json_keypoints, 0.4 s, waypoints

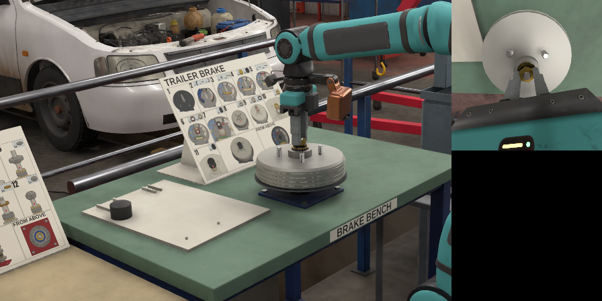R 460 -112 942, 0 0 -100, 2 -100 0, 26. Camera -313 1446 1466, 51 -81 -30, -85 -52 -5
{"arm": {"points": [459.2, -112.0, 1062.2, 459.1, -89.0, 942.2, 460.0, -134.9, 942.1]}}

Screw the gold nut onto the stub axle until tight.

{"arm": {"points": [459.6, -112.3, 1062.5, 459.6, -102.3, 942.5, 460.2, -122.3, 942.5]}}
